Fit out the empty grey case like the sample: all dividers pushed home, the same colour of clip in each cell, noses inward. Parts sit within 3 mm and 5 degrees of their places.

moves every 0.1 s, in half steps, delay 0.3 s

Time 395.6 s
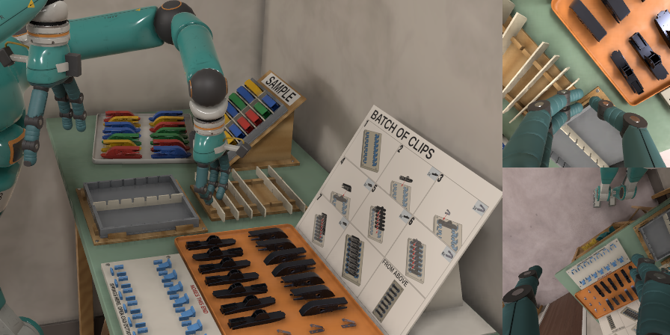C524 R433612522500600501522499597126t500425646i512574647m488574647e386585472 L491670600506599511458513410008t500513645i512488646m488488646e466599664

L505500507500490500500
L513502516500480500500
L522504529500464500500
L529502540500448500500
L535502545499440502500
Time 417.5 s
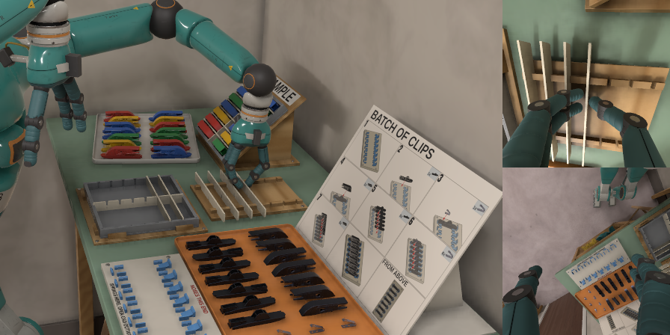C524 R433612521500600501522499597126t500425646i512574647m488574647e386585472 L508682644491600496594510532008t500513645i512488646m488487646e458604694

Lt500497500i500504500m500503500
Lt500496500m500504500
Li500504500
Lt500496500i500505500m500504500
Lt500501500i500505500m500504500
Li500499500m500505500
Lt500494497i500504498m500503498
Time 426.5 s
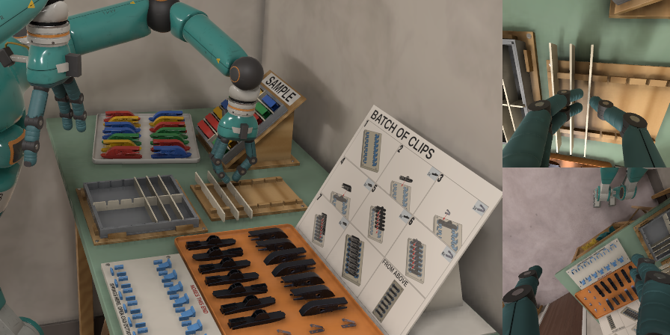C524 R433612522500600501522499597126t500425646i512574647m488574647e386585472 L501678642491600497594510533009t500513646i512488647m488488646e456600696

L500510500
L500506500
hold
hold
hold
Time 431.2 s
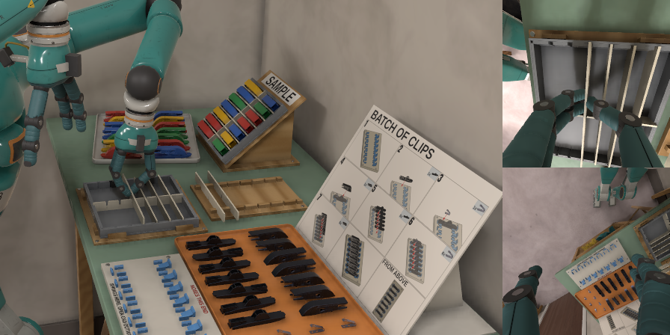C524 R433612522500600501522499597126t500425646i512574647m488574647e386585472 L447680623489599497593512534000t500507644i512493646m488493646e456596695

L500510500
L500506500
hold
Lt500474484
hold
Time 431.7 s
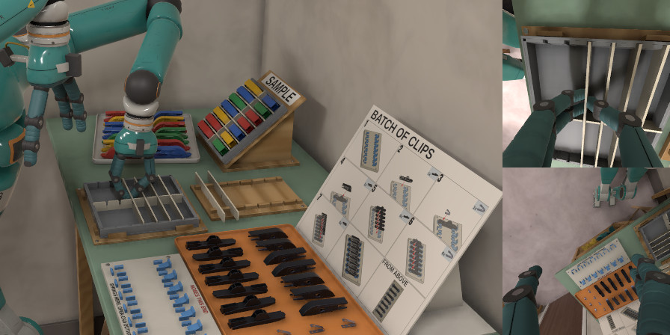C524 R433612522500600501522499597126t500425646i512574647m488574647e386585472 L447682623489599495593512533000t500507644i512493646m488493646e456598696

hold
L500500500
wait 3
Lt500484491i500514493m500514493
Lt500497499i500503499m500503499
Lt500501500i500499500m500499500
Lt500502500i500498500m500498500
Lt500503500i500497500m500497500
hold
Lt500502500
Lt500502500
L502498501t500503500
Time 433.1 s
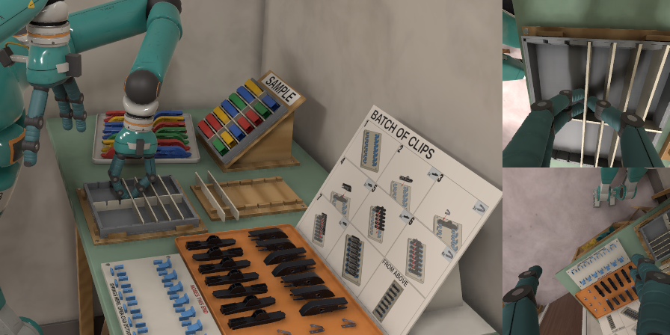C524 R433612521500600501522499597126t500425646i512574647m488574647e386585472 L447682623489599495593512533002t500509645i512490646m488490646e455598696

L502494501
L503484500
L509472502
L522468508i500499500
L544474516t500500501m500499500
L569484524501500498500t500501501i500499500
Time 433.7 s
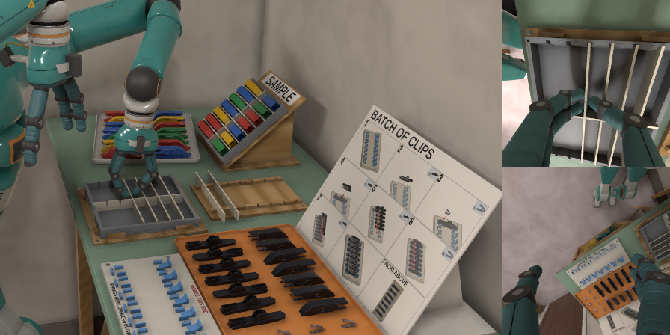C524 R433612522500600501522499597126t500425646i512574647m488574647e386585472 L448680623489599495594512533006t500512644i512489647m488489646e455597696

L588492530i500499500
L596496532m500499500
L601496533501502498500e501504498
L599498535e504502495
L596498532e508504491
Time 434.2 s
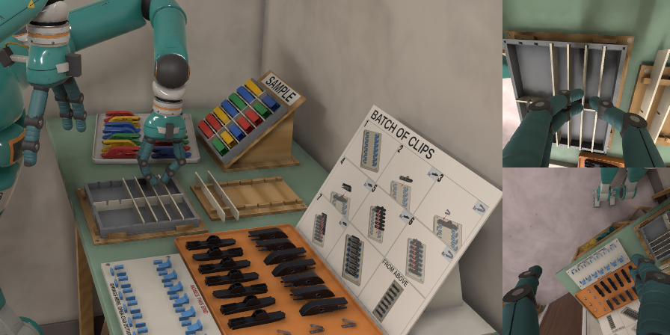C524 R433612522500600501522499597126t500425646i512574647m488574647e386585472 L465674629490599495594511534008t500513645i512488647m488488646e452596701

L588502530503500500500
L567508523
L544514514
L520516507
L506512502500500497500
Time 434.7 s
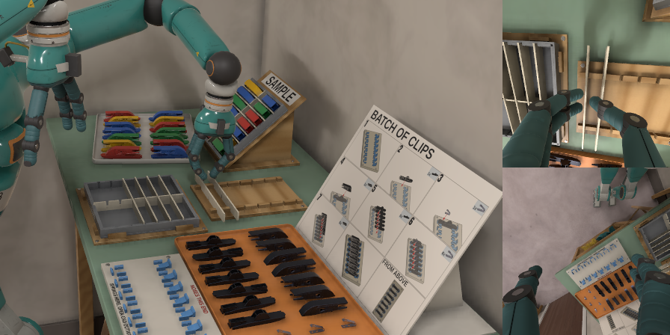C524 R433612522500600501522499597126t500425646i512574647m488574647e386585472 L490674638490599496594511533008t500513645i512488647m488488646e453597700

L500506500
hold
hold
L500508500
L499514502
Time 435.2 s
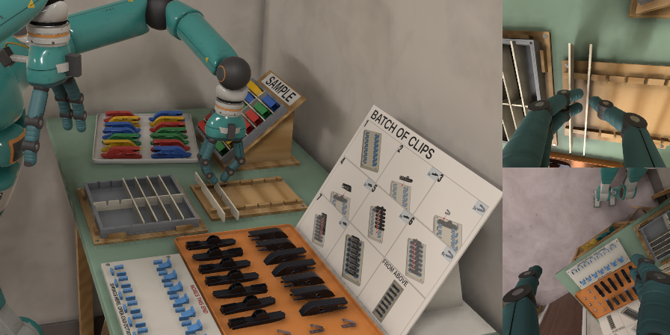C524 R433612522500600501522499597126t500425646i512574647m488574647e386585472 L494677639491599496594510533008t500513645i512488647m488488646e455599698

L499518502
L500520503501500498500
L500516503
L500510500
hold
hold
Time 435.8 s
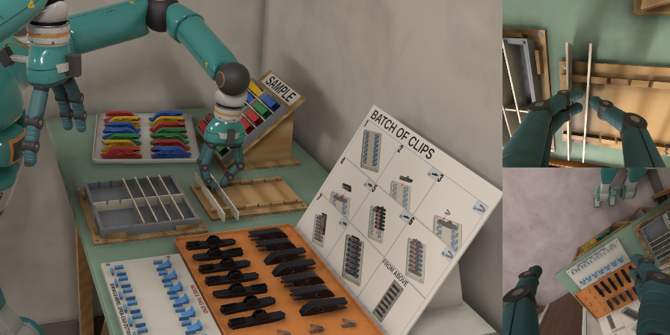C524 R433612522500600501522499597126t500425646i512574647m488574647e386585472 L494681639491600497594509533008t500513645i512488647m488488646e455601698

L500500500
hold
Lt500496500i500504500m500504500
Lt500495500i500505500
Lt500495500i500505500m500505500
Lt500495500i500505500m500505500
Lt500501500i500501500m500505500
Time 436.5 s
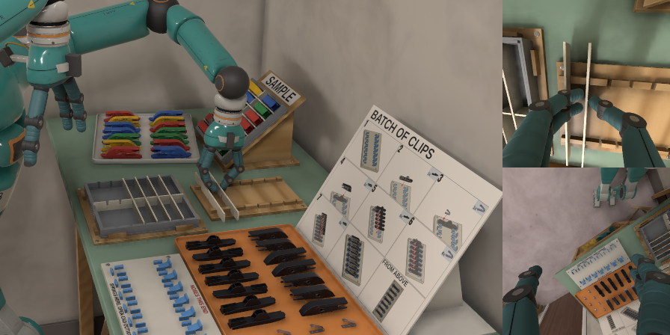C524 R433612521500600501522499597126t500425646i512574647m488574647e386585472 L494682639491600497594509533005t500512645i512489647m488489646e455601698

Lt500494497i500505498m500504498
Lt500482490i500513493m500512493
Lt500472483i500521489m500519489
Lt500472482i500522488m500521489
L500492500m500521489
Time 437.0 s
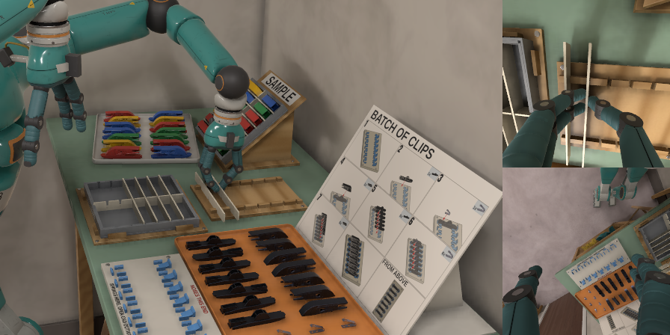C524 R433612521500600501522499597126t500425646i512574647m488574647e386585472 L494682639491600497594509533000t500509646i512493647m488493647e455601698

L498482499i500522488
L494470498
L485462495
L462466486502502501500
L434476478
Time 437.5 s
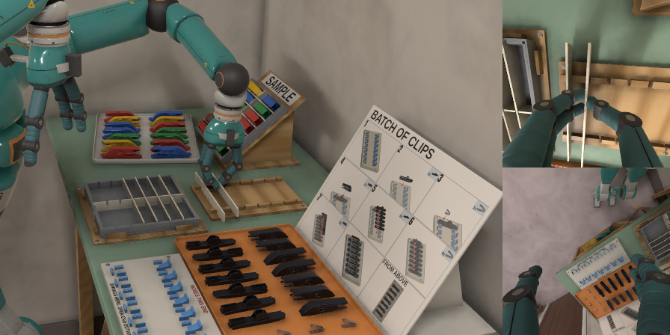C524 R433612522500600501522499597126t500425646i512574647m488574647e386585472 L494679639491600497594509533000t500507644i512493646m488493646e455601698

L412486470503500500500e490480505
L398494466e493478499
L391498462503500503500
L391500462
L392496460503500503500
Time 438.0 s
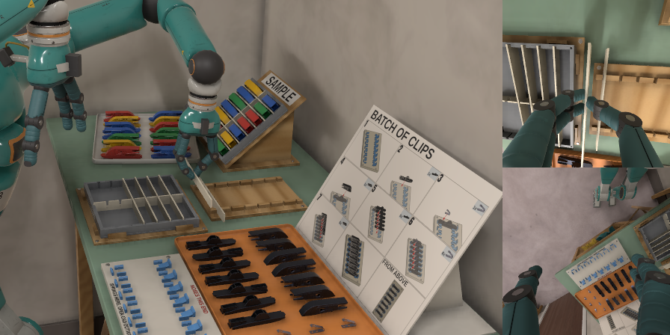C524 R433612522500600501522499597126t500425646i512574647m488574647e386585472 L477673634492600499594508532000t500507644i512493646m488493646e452596701

L395498463
L411504469503500503500
L430510477
L459512486e512500473
L484512494e506500487
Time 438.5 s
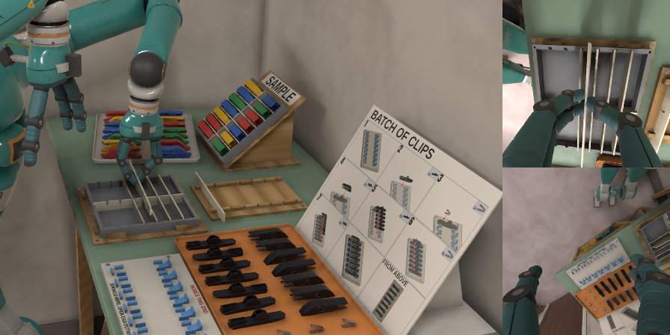C524 R433612521500600501522499597126t500425646i512574647m488574647e386585472 L448672623491600501594509533000t500507644i512493646m488493646e454593696

L496508499e501498496
hold
L500500500
hold
hold
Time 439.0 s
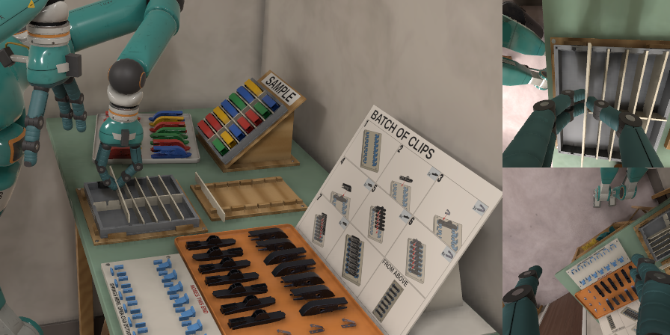C524 R433612522500600501522499597126t500425646i512574647m488574647e386585472 L440675621490599502594509533000t500507644i512493646m488493646e457592690

L501502498499498502500
L503506500499498504500
L503508500499498504500
L503510500
L501508498t500474484i500523487m500521488
L500506497498500499500
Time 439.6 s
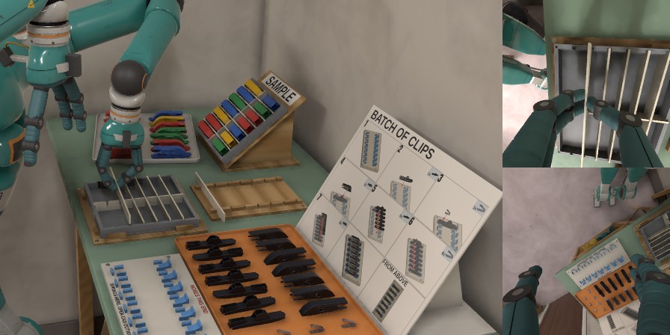C524 R433612522500600501522499597126t500425646i512574647m488574647e386585472 L441676621488599501593511534000t500507644i512493646m488493646e457593690

L500506497
L501506498497500500500
L501506498496500499500
L501508498
L500510500497500497500
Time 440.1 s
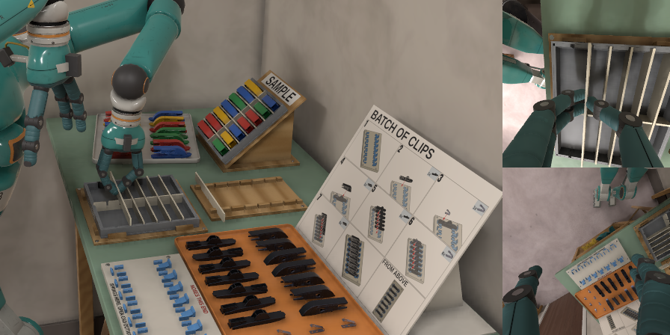C524 R433612522500600501522499597126t500425646i512574647m488574647e386585472 L441678620488599500593512534000t500507644i512493646m488493646e458594690

L500510500496500499500
L500510500
L500510500498500499500
L500510500498500499500
L500508500
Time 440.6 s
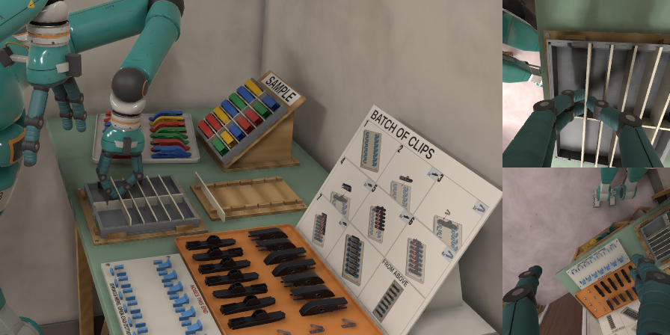C524 R433612522500600501522499597126t500425646i512574647m488574647e386585472 L441680621489599497593512533000t500507644i512493646m488493646e457596692

L500506500
hold
hold
L500500500
hold
hold
